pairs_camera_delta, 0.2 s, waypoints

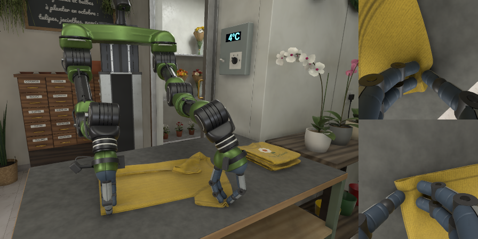R -190 224 580, -3 96 29, -29 -29 91, 14, tips 0 -26 146, 12 7 147, -12 3 147. L 132 221 612, -6 97 25, 84 19 -51, 4, tips 0 13 146, 12 -7 147, -12 -8 147. Base. Camera 1166, 1 -98 -22

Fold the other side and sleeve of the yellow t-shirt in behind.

R: position x=-1 y=+3 z=+6 rotation rx=+1.1 ry=-0.1 rz=+0.7 grip=-14 thumb thumb_x=+0 thumb_y=+1 thumb_z=+0 index index_x=+0 index_y=-6 index_z=+0 middle middle_x=+0 middle_y=-3 middle_z=+0 | L: position x=-4 y=+3 z=+4 rotation rx=+0.5 ry=+0.0 rz=+0.4 grip=-4 thumb thumb_x=+0 thumb_y=-7 thumb_z=-1 index index_x=+0 index_y=+7 index_z=-1 middle middle_x=+0 middle_y=+5 middle_z=+0 | base forward=+0 left=+0 turn_left=+0.0
